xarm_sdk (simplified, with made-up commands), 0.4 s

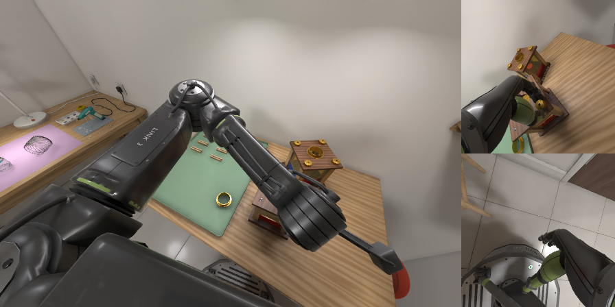R -64 -312 445, 37 52 -77, -37 -67 -64, 96, tips 15 -12 123, 21 106 124, 4 106 125, -13 107 122, -28 104 102. L 295 -96 1017, 0 0 -100, -96 29 0, 18, tips 15 -31 124, 24 -63 125, 6 -65 125, -10 -40 65, -22 -39 59. Base. Head 19 48. Camera 94 24 1423, 63 22 -74, 32 -95 0
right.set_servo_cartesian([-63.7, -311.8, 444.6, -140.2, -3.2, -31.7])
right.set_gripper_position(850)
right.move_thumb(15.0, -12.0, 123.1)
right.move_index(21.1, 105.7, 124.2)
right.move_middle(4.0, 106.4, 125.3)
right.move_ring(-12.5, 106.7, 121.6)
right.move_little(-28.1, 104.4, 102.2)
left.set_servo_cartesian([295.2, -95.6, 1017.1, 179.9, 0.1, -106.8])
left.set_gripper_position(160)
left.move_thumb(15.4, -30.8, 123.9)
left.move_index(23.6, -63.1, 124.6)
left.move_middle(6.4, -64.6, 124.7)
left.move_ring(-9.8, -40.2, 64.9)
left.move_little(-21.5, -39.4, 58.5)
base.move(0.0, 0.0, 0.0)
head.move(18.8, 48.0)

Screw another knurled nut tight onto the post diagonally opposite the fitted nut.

right.set_servo_cartesian([-63.6, -311.8, 444.6, -140.3, -3.2, -31.7])
right.move_index(21.1, 105.6, 124.3)
right.move_ring(-12.6, 106.7, 121.6)
left.set_servo_cartesian([296.0, -94.6, 1017.2, 179.5, 0.0, -137.7])
left.set_gripper_position(15)
left.move_thumb(17.6, -59.5, 112.5)
left.move_index(21.6, -50.2, 120.1)
left.move_middle(5.3, -50.6, 118.3)
left.move_ring(-9.8, -40.0, 60.8)
left.move_little(-20.2, -40.3, 54.9)
base.move(0.1, -0.1, 0.0)
